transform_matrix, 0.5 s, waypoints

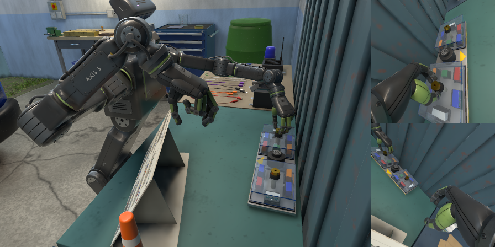R 403 -418 383, 0 0 -100, 97 26 0, 46, tips 15 16 124, 24 77 126, 6 77 125, -10 40 66, -21 39 59. L 621 94 99, 1 1 -100, -56 83 0, 30, tips 15 -24 124, 24 -69 125, 6 -69 125, -10 -42 56, -22 -41 51. Base. Camera 569 -921 660, -30 83 -48, 95 31 -5
right matrix: -0.261 0.965 0.001 0.403 0.965 0.261 -0.002 -0.418 -0.002 0.001 -1.000 0.383; gripper: 0.046; thumb: 0.015 0.016 0.124; index: 0.024 0.077 0.126; middle: 0.006 0.077 0.125; ring: -0.010 0.040 0.066; little: -0.021 0.039 0.059
left matrix: -0.825 -0.564 0.009 0.621 -0.564 0.825 0.006 0.094 -0.011 0.000 -1.000 0.099; gripper: 0.030; thumb: 0.015 -0.024 0.124; index: 0.024 -0.069 0.125; middle: 0.006 -0.069 0.125; ring: -0.010 -0.042 0.056; little: -0.022 -0.041 0.051
base: 0.000 0.000 0.000

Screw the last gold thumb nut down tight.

right matrix: -0.261 0.965 0.000 0.403 0.965 0.261 -0.001 -0.419 -0.001 0.000 -1.000 0.383; little: -0.021 0.039 0.060
left matrix: -0.127 -0.992 0.005 0.621 -0.992 0.127 -0.001 0.092 0.000 -0.005 -1.000 0.099; gripper: 0.031; ring: -0.010 -0.040 0.063; little: -0.022 -0.040 0.058
